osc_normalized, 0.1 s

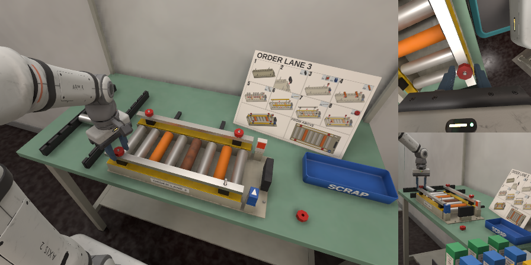R 379 145 106, 0 0 -100, -98 20 0, 39. Base. Camera 68 -235 616, 66 25 -71, 36 -93 1

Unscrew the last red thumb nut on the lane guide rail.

[-0.001, -0.001, -0.004, 0.001, 0.001, -0.098, 0.30, 0.000, 0.000, 0.000]
